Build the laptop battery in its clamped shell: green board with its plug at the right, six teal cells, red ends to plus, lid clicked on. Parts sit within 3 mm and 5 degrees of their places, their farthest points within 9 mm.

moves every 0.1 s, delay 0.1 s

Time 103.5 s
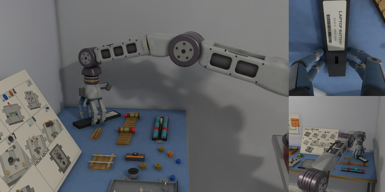C518 R448622533495600495564500423066t519460647i518541647m482540646r482459646e537545499

Rt500503500i500495500m500495500r500505500
Rt500513497i500480496m500481496r500519496
Rt500524493i500465489m500466489r500534489
Rt500531488i500457481m500457481r500543481
R499499500t499528490i500461484m500460484r500540484
R500494500t499525492i500465487m500464487r500536487
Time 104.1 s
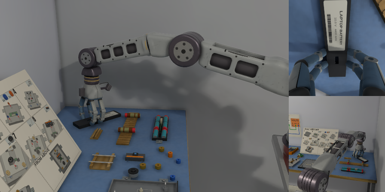C518 R448622533495600495564500423048t519468646i518532646m482532646r482468646e537545499

R501489500500501500500t500522494i500468489m500467489r500532489
R503483500500504501500t500520494i500470490m500470490r500530490
R507482499500508500500t500519495i500472491m500471491r500528491
R511484498500513500500t500518495i500473492m500472492r500527492
R514491498500517500500i500474492m500473492
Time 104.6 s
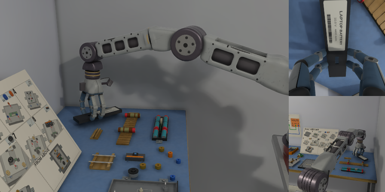C518 R449615533494600496559500420048t518468646i518532646m482532646r482468646e539539498

R515494498500519500500r500526492
R515497497500519499500
R516499497500519499500
R516499498500519500500
R515499498500519500500
